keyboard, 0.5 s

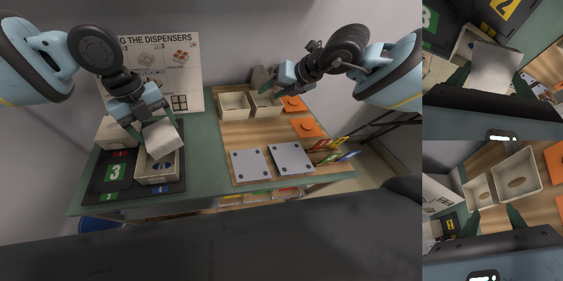R 202 304 414, -34 83 45, 93 35 6, 58. L -147 308 246, 21 97 -9, 85 -13 52, 88. Base. Head -8 55. Camera 1302, 0 82 57, 100 0 0

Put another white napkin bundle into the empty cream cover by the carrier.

R> d116 f38 w67 k9 q4 l14 L> a21 f21 s34 i7 e20 j9 x10
